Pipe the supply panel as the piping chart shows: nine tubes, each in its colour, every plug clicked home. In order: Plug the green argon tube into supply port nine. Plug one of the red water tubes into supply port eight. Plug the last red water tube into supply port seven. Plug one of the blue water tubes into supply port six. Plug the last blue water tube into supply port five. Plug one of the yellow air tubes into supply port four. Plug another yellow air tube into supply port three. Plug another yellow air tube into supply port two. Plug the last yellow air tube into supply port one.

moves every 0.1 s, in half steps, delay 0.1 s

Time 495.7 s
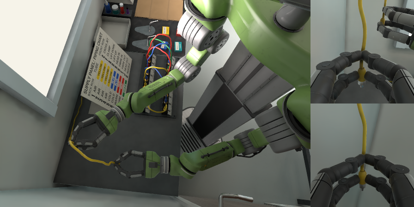C567 R438657281428477435440476576000t519498645i518508648m482511645r482489645e541682372 L469679265400498503503492600000t519504647i518494647m482489646r482511645e603697289

R559506539484526502500 L501496491500496504500
R566508542485532500500e515476548 L502492488500496506500
R576510545485536495500e501506547 L499490487500496506500e498504501
R588510538486538493500e482522542 L493486492500498506500e499500498
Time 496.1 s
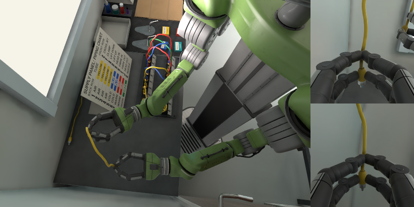C567 R450658291417470453455486588000t519499645i518508648m482511645r482489645e548673382 L469677263400494500501492600000t519504647i518494647m482489646r482511645e602698289

R598502530488536492500 L487480494499500507500e483504494
R606496518489534489500e454538497 L480472497499502509500e488504496
R611488509491532488500 L476468499499504509500
R614476504495530487500t499531477e464536443 L475462497499506509500e482498492
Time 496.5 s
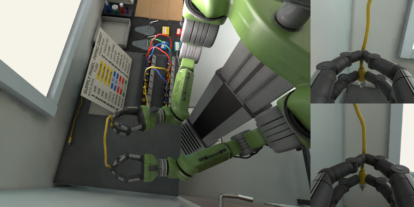C567 R469659299406473478478497598000t519499645i518508648m482511645r482489645e542677388 L466673262401488500501492600000t519504647i518494647m482489646r482511645e599699288

R609468504497526486500 L476460494499508509500
R594470503496520484500 L480464493499508507500
R572476503495512487500 L485470495498506505500
R539486502497506493500 L493484499
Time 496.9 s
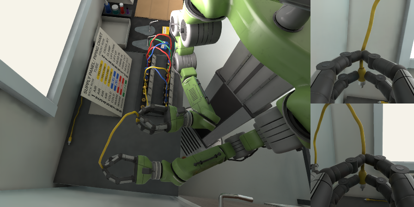C567 R491654301402483496495501600000t519499645i518508648m482511645r482489645e537681377 L461665261402482505506493600000t519504647i518494647m482489646r482511645e591698285

R513494501
hold
hold
R503498501 L503498501
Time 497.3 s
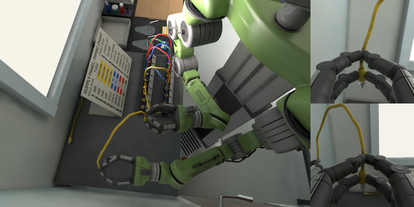C567 R496653301401486498498503600000t519499645i518508648m482511645r482489645e537681373 L460664261402481506507494600000t519504647i518494647m482489646r482511645e590698284

hold
hold
B499500495
B497501485
B494502474
